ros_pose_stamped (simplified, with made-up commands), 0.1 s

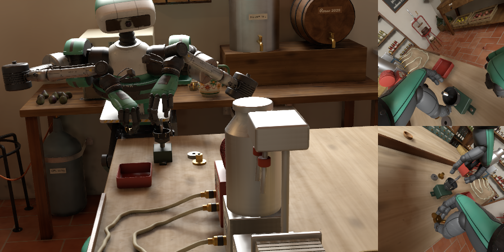R 442 49 73, -1 0 -100, 68 73 -1, 13, tips 14 29 124, 24 58 126, 7 56 126, -10 43 56, -22 42 51. L 543 165 142, 0 0 -100, -94 35 0, 63, tips 15 -8 124, 24 -86 126, 6 -86 125, -10 -41 66, -22 -39 60. Base. Camera 2283 372 640, -95 -6 -29, -6 100 -4
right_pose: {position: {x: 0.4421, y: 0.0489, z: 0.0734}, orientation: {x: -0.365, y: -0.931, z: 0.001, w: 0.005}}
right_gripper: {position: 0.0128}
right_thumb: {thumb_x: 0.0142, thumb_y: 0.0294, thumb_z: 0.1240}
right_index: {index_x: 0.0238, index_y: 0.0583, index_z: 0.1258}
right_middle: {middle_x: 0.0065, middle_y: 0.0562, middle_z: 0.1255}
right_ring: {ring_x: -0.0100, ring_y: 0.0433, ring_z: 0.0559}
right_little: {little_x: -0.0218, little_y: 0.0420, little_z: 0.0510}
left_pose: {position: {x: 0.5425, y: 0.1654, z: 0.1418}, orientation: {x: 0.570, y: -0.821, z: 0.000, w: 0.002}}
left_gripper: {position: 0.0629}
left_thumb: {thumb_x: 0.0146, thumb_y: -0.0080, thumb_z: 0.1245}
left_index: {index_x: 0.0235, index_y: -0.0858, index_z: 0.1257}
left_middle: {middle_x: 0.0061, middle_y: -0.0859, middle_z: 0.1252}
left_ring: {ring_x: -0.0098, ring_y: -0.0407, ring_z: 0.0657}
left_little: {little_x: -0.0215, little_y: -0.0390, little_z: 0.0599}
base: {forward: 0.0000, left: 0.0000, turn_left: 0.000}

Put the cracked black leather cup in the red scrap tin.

right_pose: {position: {x: 0.4422, y: 0.0491, z: 0.0735}, orientation: {x: -0.365, y: -0.931, z: 0.001, w: 0.005}}
right_gripper: {position: 0.0000}
right_thumb: {thumb_x: 0.0151, thumb_y: 0.0373, thumb_z: 0.1221}
right_index: {index_x: 0.0221, index_y: 0.0510, index_z: 0.1229}
right_middle: {middle_x: 0.0066, middle_y: 0.0547, middle_z: 0.1250}
right_ring: {ring_x: -0.0101, ring_y: 0.0430, ring_z: 0.0558}
right_little: {little_x: -0.0212, little_y: 0.0412, little_z: 0.0518}
left_pose: {position: {x: 0.5427, y: 0.1669, z: 0.1110}, orientation: {x: 0.570, y: -0.821, z: 0.000, w: 0.002}}
left_gripper: {position: 0.0611}
left_thumb: {thumb_x: 0.0147, thumb_y: -0.0104, thumb_z: 0.1245}
left_index: {index_x: 0.0235, index_y: -0.0849, index_z: 0.1257}
left_middle: {middle_x: 0.0060, middle_y: -0.0844, middle_z: 0.1252}
left_ring: {ring_x: -0.0099, ring_y: -0.0407, ring_z: 0.0655}
left_little: {little_x: -0.0213, little_y: -0.0390, little_z: 0.0599}
base: {forward: 0.0001, left: 0.0000, turn_left: 0.000}
